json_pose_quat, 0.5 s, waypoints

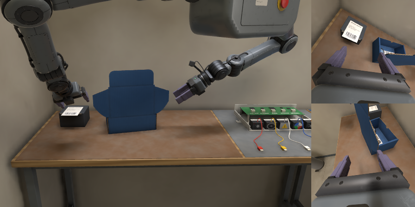R 306 -19 179, 43 70 -58, 85 -52 0, 80. L 498 380 175, 63 -44 -64, -39 -89 23, 94. Base. Camera -525 666 522, 78 -53 -33, -56 -83 1
{"right": {"position": [0.306, -0.019, 0.179], "rotation": [0.225, -0.773, -0.435, -0.402], "gripper": 0.080}, "left": {"position": [0.498, 0.380, 0.175], "rotation": [0.187, 0.895, -0.139, 0.380], "gripper": 0.094}, "base": [0.000, 0.000, 0.000]}

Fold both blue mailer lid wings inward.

{"right": {"position": [0.320, -0.008, 0.179], "rotation": [0.225, -0.773, -0.436, -0.403]}, "left": {"position": [0.500, 0.364, 0.175]}}
